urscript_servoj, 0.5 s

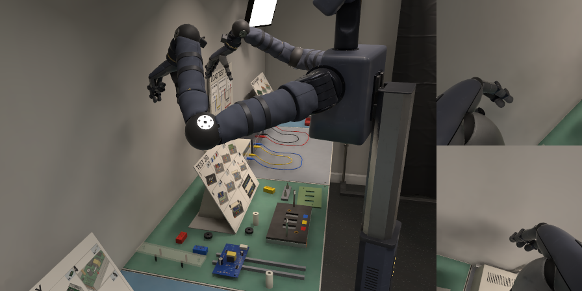R joints 87 34 -61 95 -122 96 -129, 611 -149 511, 0 0 -100, 100 0 0, 96, tips 15 -12 123, 21 106 124, 4 106 125, -13 107 122, -28 104 102. L joints 69 55 -32 112 64 -105 38, 521 307 530, 0 0 -100, -100 -1 0, 75, tips 15 -2 124, 24 -91 126, 6 -93 125, -10 -40 66, -21 -39 60. Torso joints 930. Base. Camera -251 1221 822, 50 -78 -36, -85 -53 -5
servoj([1.5154, 0.5888, -1.0653, 1.6616, -2.1313, 1.6760, -2.2480]) # right
rq_move(0) # right
set_thumb([0.015, -0.012, 0.123]) # right
set_index([0.021, 0.106, 0.124]) # right
set_middle([0.004, 0.106, 0.125]) # right
set_ring([-0.013, 0.107, 0.122]) # right
set_little([-0.028, 0.104, 0.102]) # right
servoj([1.2113, 0.9661, -0.5596, 1.9565, 1.1239, -1.8376, 0.6609]) # left
rq_move(55) # left
set_thumb([0.015, -0.002, 0.124]) # left
set_index([0.024, -0.091, 0.126]) # left
set_middle([0.006, -0.093, 0.125]) # left
set_ring([-0.010, -0.040, 0.066]) # left
set_little([-0.021, -0.039, 0.060]) # left
set_torso([0.930])
set_base([0.000, 0.000, 0.0000])

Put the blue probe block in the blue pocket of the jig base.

servoj([0.8277, 1.1549, -0.5302, 2.1672, 1.0219, -1.5750, 0.7998]) # left
rq_move(121) # left
set_thumb([0.015, -0.016, 0.124]) # left
set_index([0.024, -0.083, 0.126]) # left
set_middle([0.006, -0.084, 0.125]) # left
set_ring([-0.010, -0.040, 0.065]) # left
set_little([-0.021, -0.039, 0.059]) # left
set_base([0.000, 0.000, 0.0002])
